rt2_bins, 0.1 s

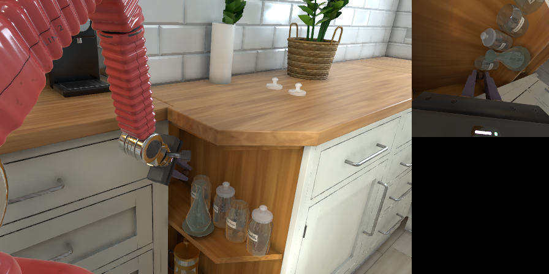R 686 -144 183, 71 -29 -64, -61 21 -77, 23. Camera -159 -257 658, 92 6 -38, 9 -100 5

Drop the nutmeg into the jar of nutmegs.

0 135 125 123 129 127 127 217
